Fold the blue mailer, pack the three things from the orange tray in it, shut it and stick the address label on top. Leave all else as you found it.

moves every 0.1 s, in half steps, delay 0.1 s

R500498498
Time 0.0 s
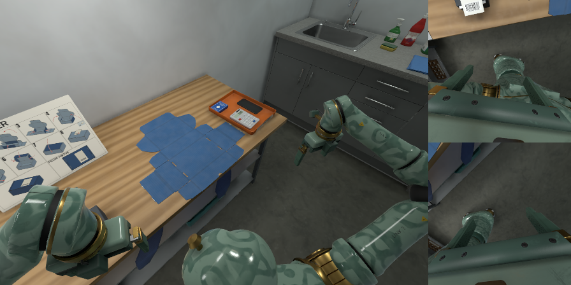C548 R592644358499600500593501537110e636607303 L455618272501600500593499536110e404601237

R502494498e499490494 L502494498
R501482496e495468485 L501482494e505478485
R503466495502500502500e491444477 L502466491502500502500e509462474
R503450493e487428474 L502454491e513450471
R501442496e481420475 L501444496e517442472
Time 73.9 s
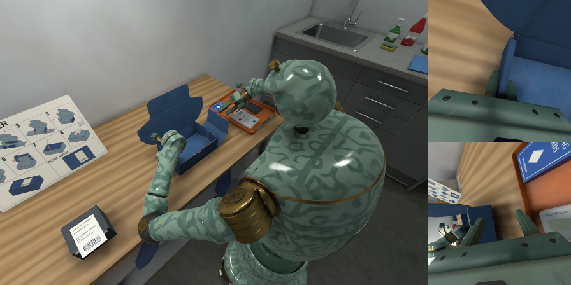C548 R513670451424564485549571551070e625649451 L450685386468590530569500572011e458659302

R420500418
R421496420
R423492424
R436490433
R449492447
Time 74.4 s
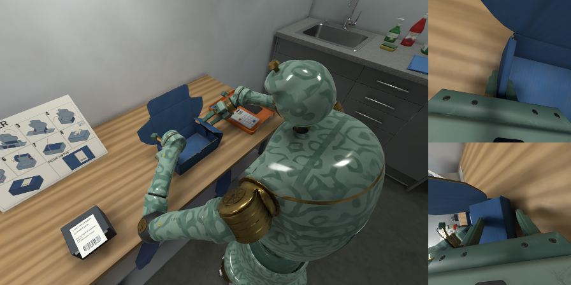C548 R493669431424564485549571551070e603657449 L450685386468590530569500572011e458659302

R461498461505500495500
R469502469512500487494
R482508481518500480500
R490512490523500475500
R494516493527500472500
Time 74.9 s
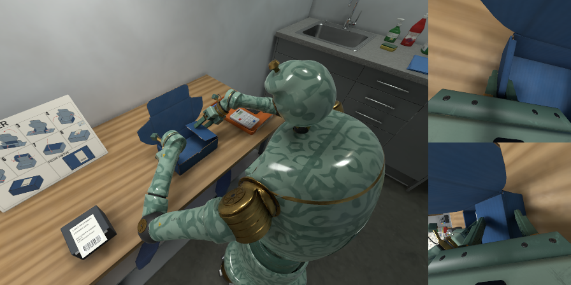C548 R487670424433574494558557559064e588654449 L450685386468590530569500572011e458659302

R495516495527500472491
R498516498527500472500
R497516496527498472500
R500518498527498472500
R500518500525500473491
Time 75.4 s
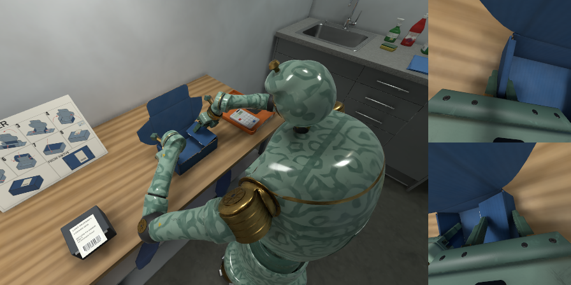C548 R486674423453587515567524570055e574645448 L450685386468590530569500572011e458659302

R503518504527502472500
R505522503525500473490
R510530510515500483490
R513536512503500493490
R515532515500500498490
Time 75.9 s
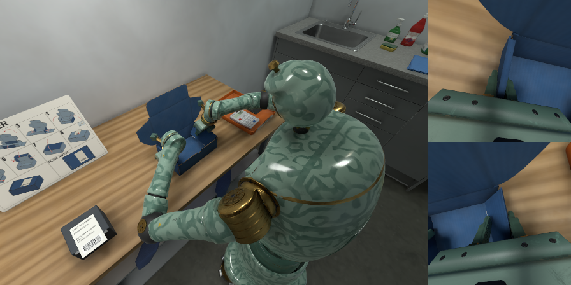C548 R488679425469590531570500571028e567642445 L449685386468590530569500572011e458659302

R515528515500500500486
R513524514
R506522507500500498493
R503514505
R503514504
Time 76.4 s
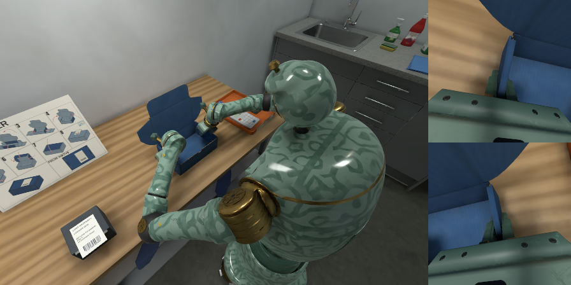C548 R490683427468590531570500572011e570644446 L450685386468590530569500572011e458659302

hold
hold
hold
hold
hold
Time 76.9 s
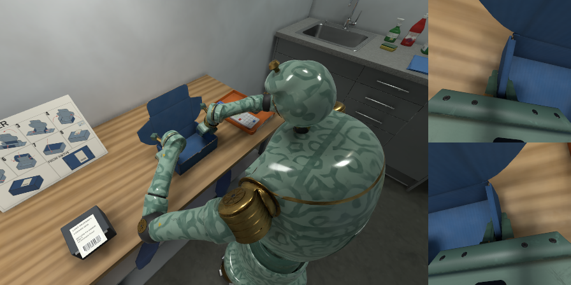C548 R490684427468590531570500572010e570645446 L450685386468590530569500572011e458659302

hold
hold
hold
R500514502
R498522500
